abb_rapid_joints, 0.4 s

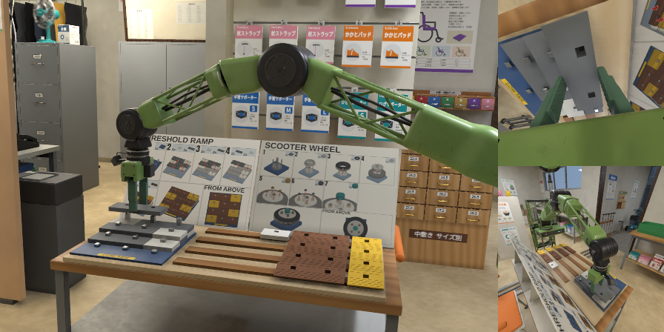R joints 9 64 51 0 64 -10, 1125 -170 87, 0 0 -100, 1 -100 0, 55. Torso joints 586. Base. Camera 491 1097 478, 23 -95 -19, -97 -24 3
MoveAbsJ [9.1,64.3,51.1,-0.1,64.4,-9.6], vmax, fine, tool0;
g_MoveTo 55.0;
Set_torso [586.0];
Set_base [0.0,0.0,0.0];

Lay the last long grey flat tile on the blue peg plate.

MoveAbsJ [9.1,64.8,51.4,-0.1,63.6,-9.6], vmax, fine, tool0;
g_MoveTo 45.6;
